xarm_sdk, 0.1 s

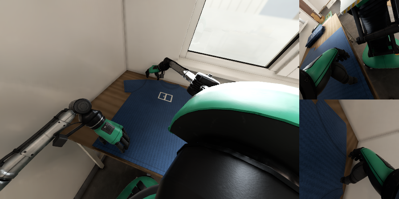R 569 -668 826, 18 -36 -91, 91 42 1, 77, tips 15 1 125, 21 93 125, 4 93 125, -12 94 121, -27 94 107. L 317 -121 816, 0 1 -100, 90 43 1, 76, tips 15 -2 125, 21 -93 126, 4 -92 125, -12 -93 121, -27 -94 107. Base. Head -48 38. Camera 123 -64 1277, 43 -58 -69, -73 -67 11
right.set_servo_cartesian([568.6, -667.7, 826.3, 179.1, 24.0, 114.4])
right.set_gripper_position(684)
right.move_thumb(15.2, 0.6, 124.6)
right.move_index(20.8, 92.8, 125.3)
right.move_middle(4.1, 92.9, 125.2)
right.move_ring(-12.1, 93.7, 121.4)
right.move_little(-27.4, 94.4, 107.3)
left.set_servo_cartesian([316.9, -121.2, 815.7, 179.5, -0.4, 115.4])
left.set_gripper_position(671)
left.move_thumb(14.7, -1.8, 124.7)
left.move_index(20.8, -92.9, 125.7)
left.move_middle(4.2, -92.3, 125.1)
left.move_ring(-12.1, -93.5, 121.3)
left.move_little(-27.5, -94.0, 107.5)
base.move(0.0, 0.0, 0.0)
head.move(-47.9, 38.0)

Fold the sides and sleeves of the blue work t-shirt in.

right.set_servo_cartesian([566.6, -668.5, 823.8, 179.1, 24.0, 114.4])
right.set_gripper_position(682)
right.move_thumb(15.3, 0.5, 124.6)
right.move_index(20.9, 92.6, 125.3)
right.move_middle(4.1, 93.0, 125.2)
right.move_ring(-12.1, 93.5, 121.4)
right.move_little(-28.1, 94.9, 106.7)
left.set_servo_cartesian([315.6, -121.3, 813.3, 179.6, -0.4, 115.4])
left.set_gripper_position(670)
left.move_thumb(14.8, -2.4, 124.7)
left.move_index(20.7, -92.8, 125.7)
left.move_middle(4.1, -92.2, 125.1)
left.move_ring(-12.2, -94.1, 121.4)
left.move_little(-27.3, -93.9, 107.0)
base.move(0.1, 0.0, 0.0)
head.move(-47.8, 38.0)
